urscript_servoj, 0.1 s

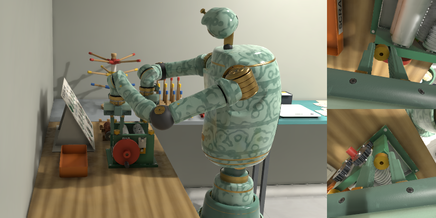R joints 80 41 -78 123 -143 120 149, 396 -149 157, 0 0 -100, -93 36 0, 25. L joints 71 7 -57 80 112 -143 -151, 523 36 157, 0 0 -100, -100 -8 0, 25. Torso joints 311. Base. Camera 503 1817 708, -9 -97 -25, -100 8 5
servoj([1.3917, 0.7145, -1.3601, 2.1389, -2.4961, 2.0969, 2.6090]) # right
rq_move(197) # right
servoj([1.2336, 0.1297, -0.9922, 1.3947, 1.9522, -2.4915, -2.6397]) # left
rq_move(197) # left
set_torso([0.311])
set_base([0.000, 0.000, 0.0000])

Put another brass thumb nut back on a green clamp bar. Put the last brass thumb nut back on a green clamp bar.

servoj([1.3939, 0.7129, -1.3611, 2.1390, -2.4940, 2.0971, 2.6023]) # right
rq_move(171) # right
servoj([1.2329, 0.1320, -0.9934, 1.3964, 1.9521, -2.4896, -2.6321]) # left
rq_move(171) # left
set_base([0.000, 0.000, 0.0003])
